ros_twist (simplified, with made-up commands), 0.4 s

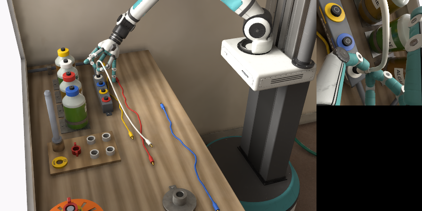R 726 -206 90, 67 33 -67, 42 -91 -2, 6, tips 0 -13 134, 100 -33 140, 5 6 130, -5 11 133, -100 -32 140. Base. Camera 909 1335 998, -24 -77 -59, -95 30 0

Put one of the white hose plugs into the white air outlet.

twist: {linear: {x: -0.003, y: -0.002, z: -0.036}, angular: {x: 0.02, y: 0.00, z: 0.00}}
gripper: {position: 0.000}
thumb: {thumb_x: 0.000, thumb_y: 0.008, thumb_z: -0.010}
index: {index_x: 0.000, index_y: 0.000, index_z: 0.000}
middle: {middle_x: -0.004, middle_y: -0.005, middle_z: -0.005}
ring: {ring_x: 0.004, ring_y: -0.005, ring_z: -0.006}
little: {little_x: 0.000, little_y: 0.000, little_z: 0.000}
cmd_vel: {linear: {x: 0.000, y: 0.000}, angular: {z: 0.000}}
